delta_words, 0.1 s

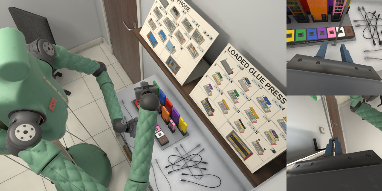R -28 1049 744, -15 50 85, -98 0 -18, 6. L -33 1521 698, 73 67 16, 19 3 -98, 42. Base. Camera 1625, -2 84 54, 100 3 0

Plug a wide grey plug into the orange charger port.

R right 0 close 6 L right 13 down 12 away 2 tipaway 0 B500500500
